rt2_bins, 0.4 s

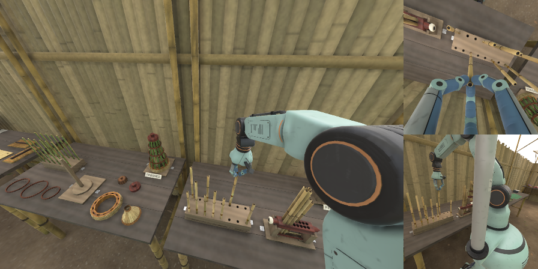R 507 143 352, 0 0 -100, 20 98 1, 6, tips 0 -12 146, 9 5 146, -9 5 146. Base. Head 11 34. Camera 57 227 854, 82 16 -56, 19 -98 0

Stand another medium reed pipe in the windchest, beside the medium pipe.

0 109 83 154 128 128 128 243 128 128 128 128 128 128 128 128 128 128 128 128 128 128
